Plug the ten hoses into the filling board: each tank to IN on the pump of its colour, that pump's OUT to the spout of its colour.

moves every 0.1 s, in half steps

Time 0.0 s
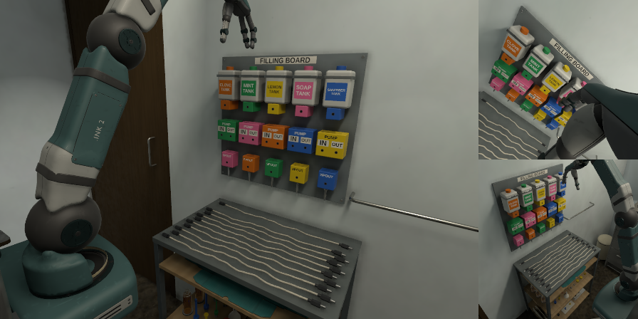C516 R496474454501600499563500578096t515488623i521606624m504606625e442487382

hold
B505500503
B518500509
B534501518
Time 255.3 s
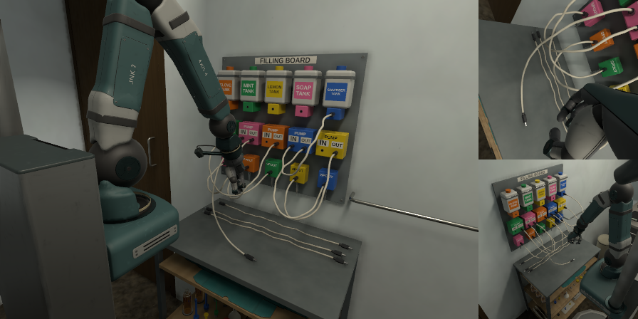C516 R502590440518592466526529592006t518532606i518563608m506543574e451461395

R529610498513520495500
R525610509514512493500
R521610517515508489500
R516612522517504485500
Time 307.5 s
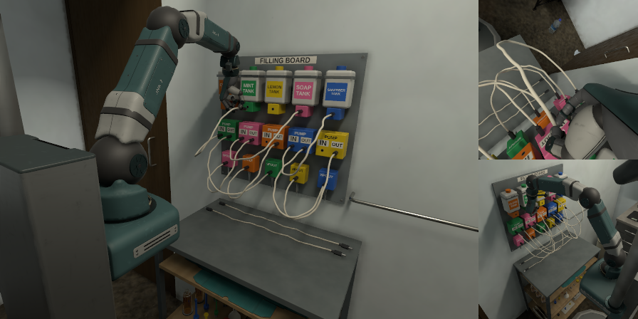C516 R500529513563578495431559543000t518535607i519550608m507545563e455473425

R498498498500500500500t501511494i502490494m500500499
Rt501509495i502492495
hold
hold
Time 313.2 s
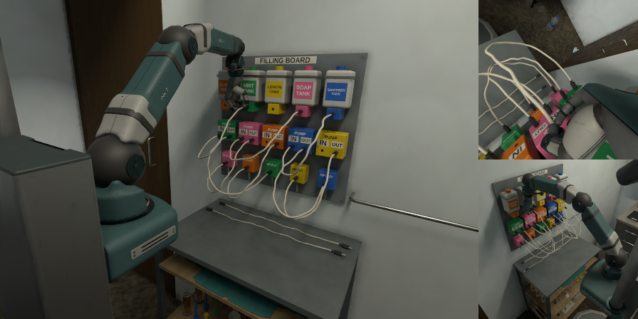C516 R505529521562578493432559544000t524534606i519551608m506544569e459482435

R511506517
R508504510t494509497i501492496
R504502501
R499502496t495509496i501491494m500500499
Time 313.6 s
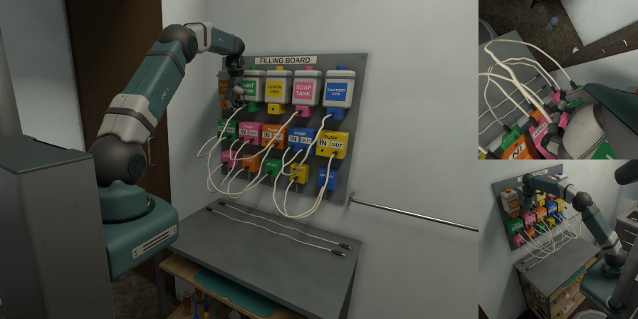C516 R505529521562578493432559544000t524535606i524550609m506544569e459481434

R496502491500498500500
R496502491t495510495m500500498
Rt497511495i502490493
hold
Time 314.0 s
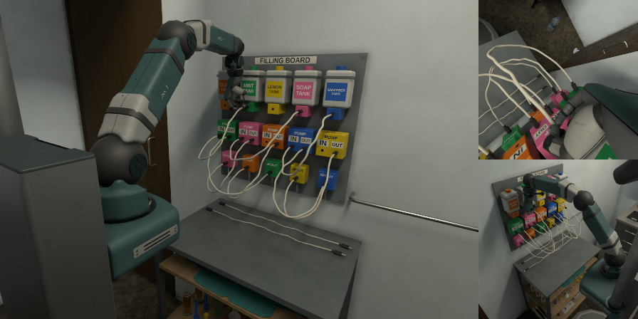C516 R504529520563578493432559544000t521535607i519551608m506544567e458479432

Rt498512494i503489492m500500499
Ri503488492
Rt498513493m500500499
Ri503487491
Rt498514492m500501499
Ri503486490m500501499
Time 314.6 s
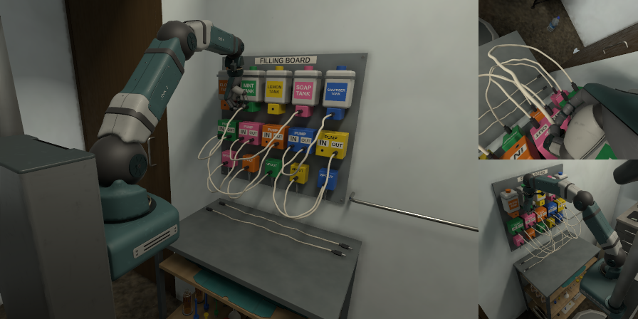C516 R504529520563578493432559543000t521536607i519551609m506544566e458479432

Rm500500499
Rt498510494i502492493m500499501
Rt497503497i500502497m500498504
Rt497497500i499509499m500498506
Rt497496501i499510500m500500507
Rt498496501i499508501
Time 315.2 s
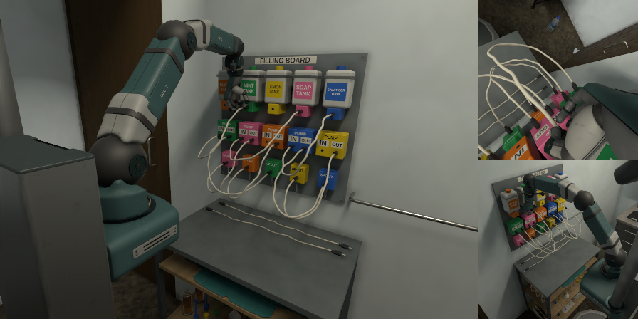C516 R504529519563578493432559544004t518533607i518561608m506543572e458479432

Rt499498500i499503500m500500502
Rm500500501
R498498498t500501500
R485484493500498500500
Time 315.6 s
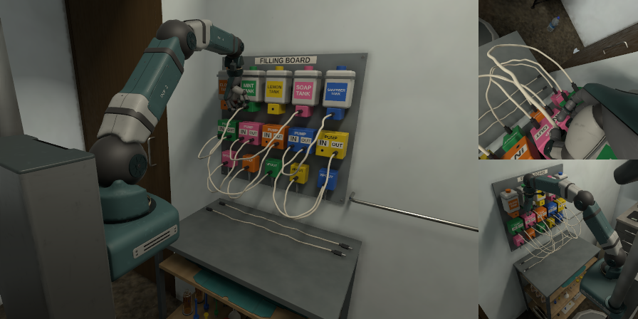C516 R504529519563578493432559543006t517532607i518562607m506543574e458478432

R468468485
R457448460
R455436435502502500500
R461434416504508501500
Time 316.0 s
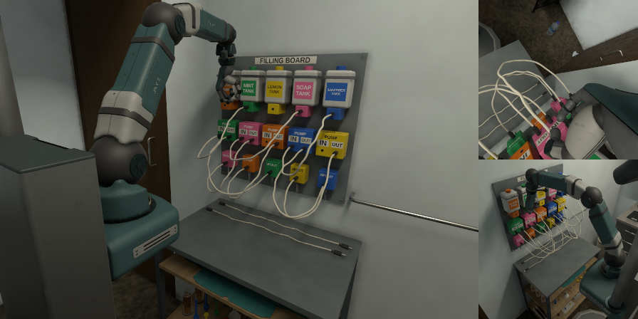C516 R495518510562578494432558544005t517533607i518562607m506543574e453471423

R472442404504514501500
R487460397503520503500
R501478390503528503500
R516496387503534505500
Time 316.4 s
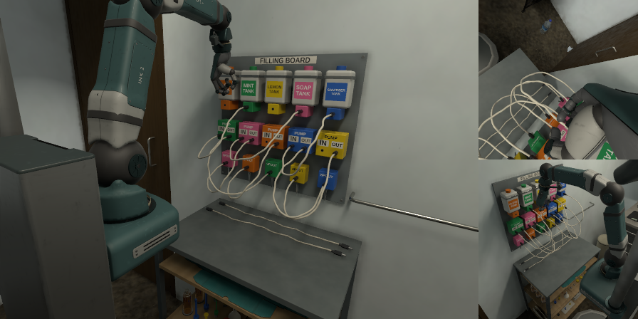C516 R493511491560579489437556555005t517533607i518562607m506543574e446462403

R526506389503538505500
R531514392503540505500
R531516396505540503500
R530516398505540503500
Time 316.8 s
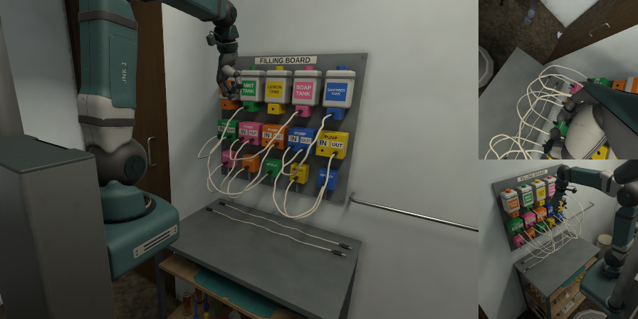C516 R498513468553581476454552572005t517533607i518562607m506543574e439459386

R532516400503540503500
R536522410503540503500
R539528416505542503500
R545540424506542501500
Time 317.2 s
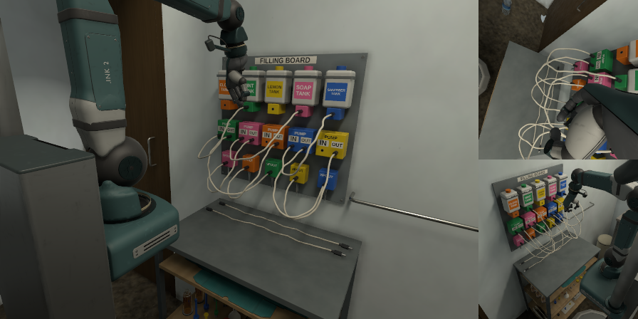C516 R504519446541583464480547586005t517533607i518562607m506543574e433459377

R550552429506540499500
R559566437506538499500
R565578444507538497500
R568588451507538497500
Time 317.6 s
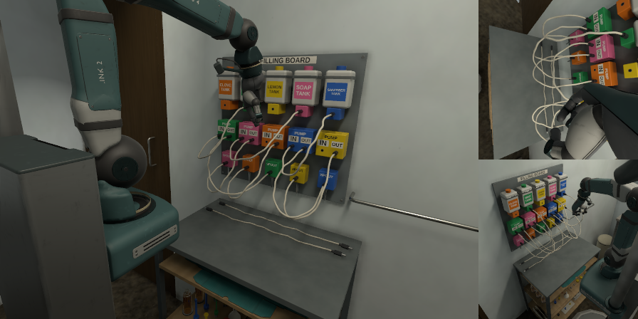C516 R515533434531585458505543590005t517533607i518562607m506543574e431459378

R567590453507536497500
R567590453507534495500
R567590453508534493500
R567592453510534494500
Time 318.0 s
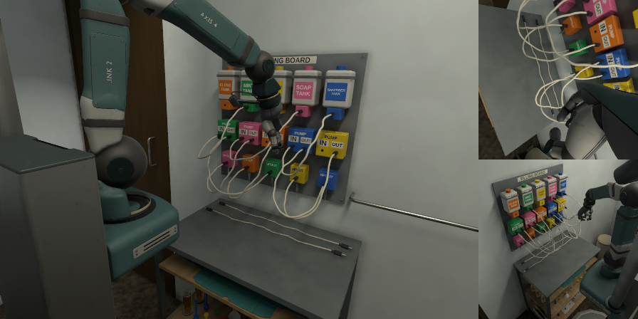C516 R528552425521587456529537588005t517533607i518562607m506543574e439459383

R569592454507532495500
R569590456507530495500
R567592453508530493500
R565592453508530493500
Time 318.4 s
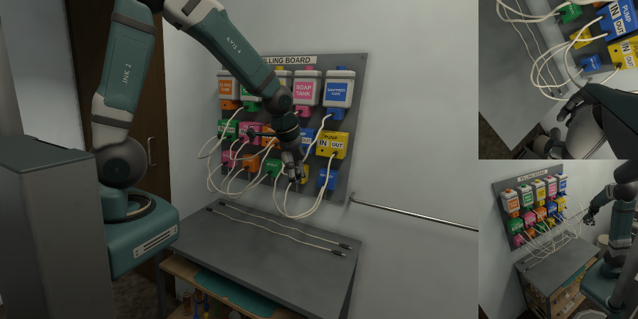C516 R541571415514589457549532581005t517533607i518562607m506543574e454461388

R565592455508528493500
R568592461508526493500
R568596470508524491500
R566598490508518490500
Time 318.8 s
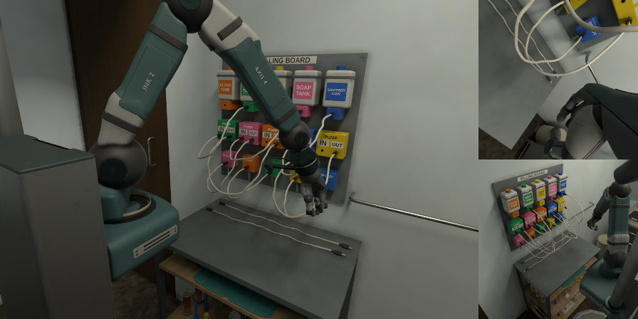C516 R554590408509591460565525572005t517533607i518562607m506543574e473468391

R561598511509510488500
R555594538507502487500
R551590558507496487500
R546588571507494485500
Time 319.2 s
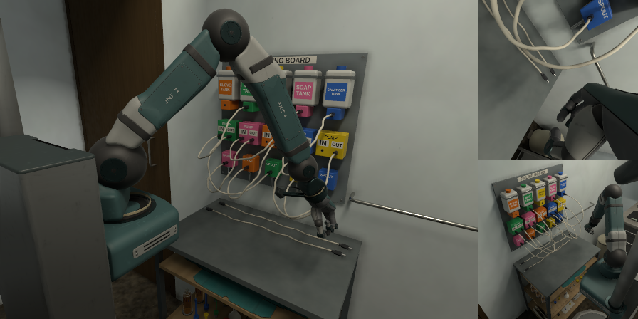C516 R566609416516592465568516572005t517533607i518562607m506543574e491480397

R545586575509494486500
R544582579509492488500
R544580581507492487500
R547576584507490487500
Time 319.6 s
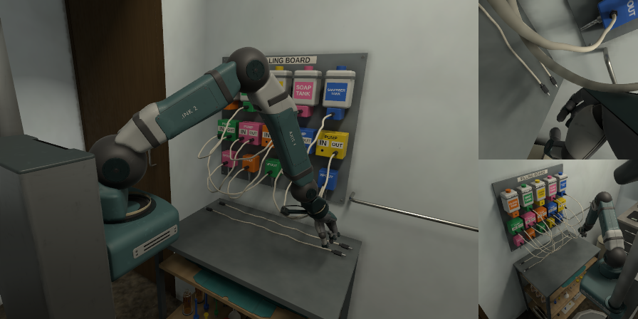C516 R576626431525592471566506575005t517533607i518562607m506543574e503496406

R550570589506490489500
R553560595506490493500
R553552597503490495500
R547542588503490497500
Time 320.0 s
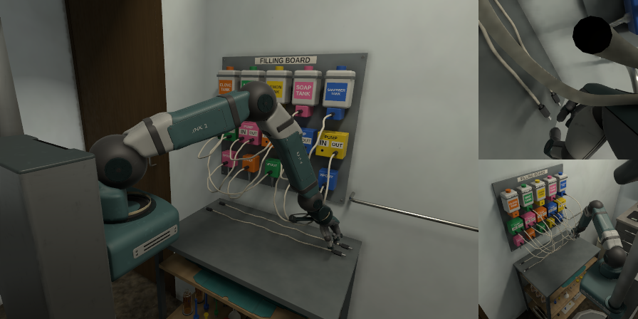C516 R586636446530592475562502579005t517533607i518562607m506543574e509513414

R538534572501492496500
R521518545501494496500
R506508520
hold
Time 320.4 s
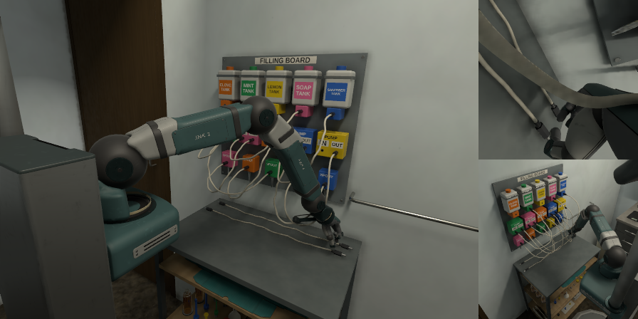C516 R591641456532592476558500581005t517533607i518562607m506543574e511522418

hold
hold
hold
R495526505500498500500
R490550508
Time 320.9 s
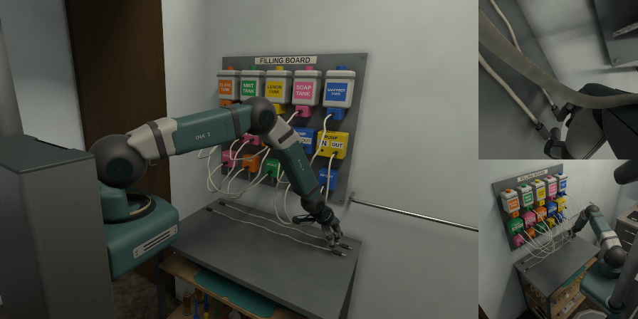C516 R591641456533592477558500581005t517533607i518562607m506543574e511524419

R488554508500498500500
R490538506
R493520503
hold
